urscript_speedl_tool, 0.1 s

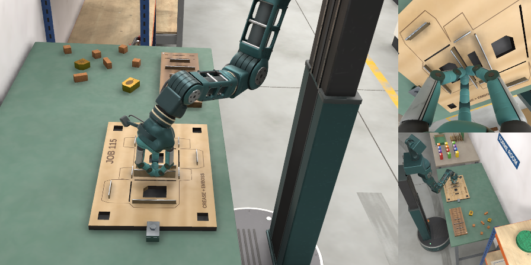R -65 801 921, -3 100 2, 85 1 53, 0, tips 0 -6 151, 9 5 152, -5 3 151. Base. Camera 853, 4 59 81, 100 -6 0

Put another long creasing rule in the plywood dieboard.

speedl(in_tool([-0.011, 0.016, 0.040, 0.00, 0.00, 0.00]), a=5)
rq_move(182)
set_thumb([0.000, 0.000, 0.000])
set_index([0.000, 0.000, 0.000])
set_middle([0.000, 0.000, 0.000])
set_base([0.000, 0.000, 0.00])
